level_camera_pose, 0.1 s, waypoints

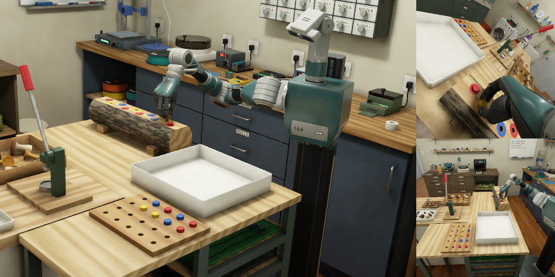R -110 655 2033, 1 100 1, -48 2 -88, 14, tips 16 32 124, 24 61 126, 6 62 125, -10 42 58, -22 41 53. Base. Camera 800, 2 34 94, 100 -6 0
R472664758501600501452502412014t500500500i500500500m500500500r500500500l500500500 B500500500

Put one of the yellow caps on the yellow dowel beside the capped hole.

R473667758500600501451501413001t500506498i499498498m500497499r501499500l501499501 B500501500
